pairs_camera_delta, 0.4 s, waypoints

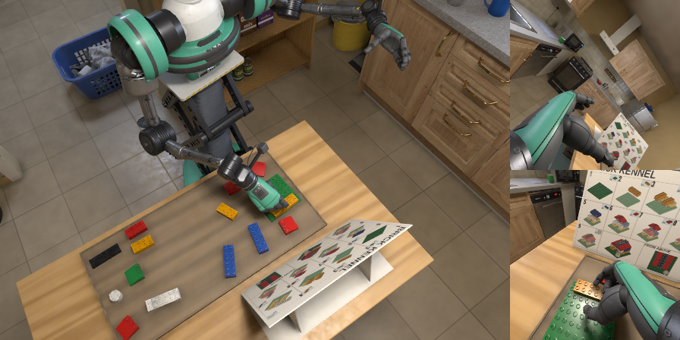R 79 85 1178, 39 17 91, 60 70 -39, 26, tips 15 18 124, 15 75 125, 6 43 74, -10 40 66, -22 39 59. L 404 -352 1144, -43 80 -42, -90 -37 23, 96, tips 15 12 123, 21 -106 124, 4 -106 125, -13 -107 122, -28 -104 102. Base. Camera 2014, -4 -50 -86

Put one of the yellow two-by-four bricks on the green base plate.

R: position x=-12 y=-12 z=-22 rotation rx=-2.8 ry=-6.1 rz=-4.6 grip=+9 thumb thumb_x=+0 thumb_y=-6 thumb_z=+0 index index_x=+0 index_y=+6 index_z=+0 middle middle_x=+0 middle_y=+0 middle_z=-1 ring ring_x=+0 ring_y=+0 ring_z=+0 little little_x=+0 little_y=+0 little_z=+0 | L: position x=+0 y=+0 z=+0 | base forward=+0 left=+0 turn_left=+0.0
